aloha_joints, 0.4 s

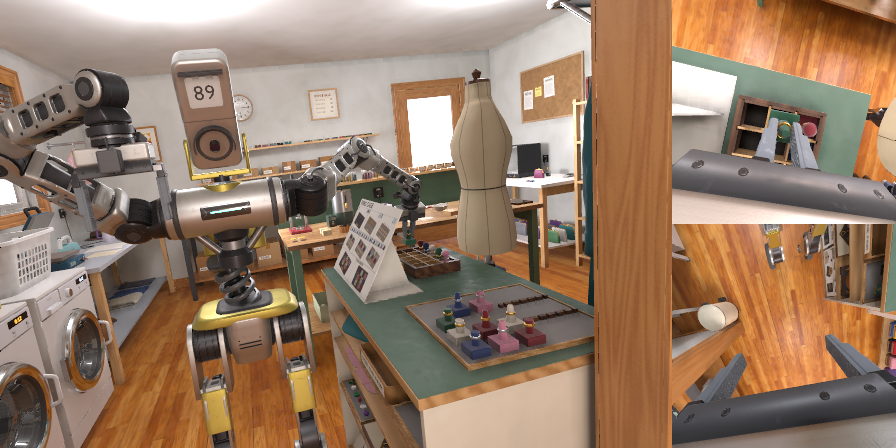R joints 138 35 -105 97 -50 100 -120, 378 -142 385, 0 0 -100, 0 100 0, 110. L joints 61 143 -134 62 -54 53 83, -325 646 110, -34 0 -94, 0 100 0, 18. Torso joints 475. Base. Camera 1098 59 447, -96 20 -17, 23 97 -12
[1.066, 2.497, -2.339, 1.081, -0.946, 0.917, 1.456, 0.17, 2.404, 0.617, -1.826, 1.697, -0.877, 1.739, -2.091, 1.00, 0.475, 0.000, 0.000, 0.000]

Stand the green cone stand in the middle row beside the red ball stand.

[1.113, 2.474, -2.385, 1.068, -0.959, 0.882, 1.473, 0.00, 2.404, 0.618, -1.826, 1.698, -0.877, 1.738, -2.091, 1.00, 0.475, 0.000, 0.000, 0.000]
